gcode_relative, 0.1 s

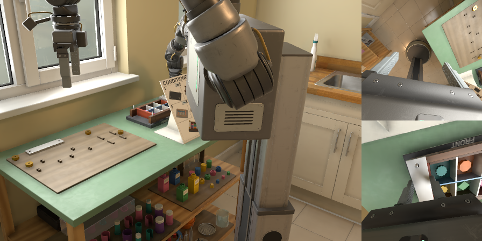R 111 -864 73, 0 0 -100, 70 72 0, 39. L 456 33 452, 0 0 -100, 0 -100 0, 110. Base. Camera 261 920 693, -9 -92 -38, -100 9 2

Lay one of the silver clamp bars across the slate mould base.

T1 G91 G1 X0.0 Y0.0 Z0.0 A0.0 B0.0 C0.0 S0.0
